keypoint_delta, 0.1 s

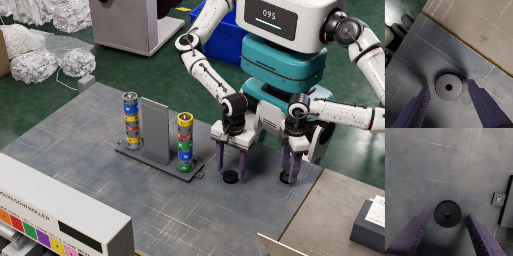R 130 1148 1252, 0 100 1, -86 0 51, 66. L 317 1154 1254, 0 100 0, 20 0 -98, 66. Base. Camera 1187, 0 62 79, 100 -1 0

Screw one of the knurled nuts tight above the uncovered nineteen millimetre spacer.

R502504500499500499499501499 L500500501499499500499499500 B500500500
